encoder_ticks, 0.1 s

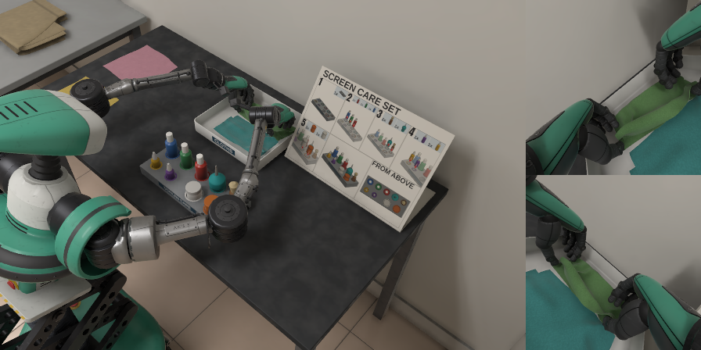R joints 114 45 -80 74 75 -55 23, 778 -221 33, 15 11 -98, 97 17 17, 25, tips 15 27 125, 21 67 125, 4 67 125, -12 68 121, -28 70 110. L joints 119 -1 -90 39 75 -50 33, 807 -68 24, 13 -14 -98, -96 24 -17, 25, tips 15 -27 125, 21 -67 126, 4 -67 126, -13 -67 122, -27 -69 109. Torso joints 60. Base. Camera -159 -912 1124, 52 41 -75, 62 -78 1
3351,2555,1135,2886,2905,1427,2312,25,15,27,125,21,67,125,4,67,125,-12,68,121,-28,70,110,3405,2036,1026,2487,2906,1476,2424,25,15,-27,125,21,-67,126,4,-67,126,-13,-67,122,-27,-69,109,60,0,0,2048

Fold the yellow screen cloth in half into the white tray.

3351,2555,1135,2886,2905,1427,2312,31,15,24,125,21,70,125,4,70,125,-12,70,121,-28,72,110,3406,2034,1027,2483,2907,1475,2420,30,15,-24,125,21,-69,126,4,-70,126,-13,-70,122,-27,-72,109,60,0,0,2048
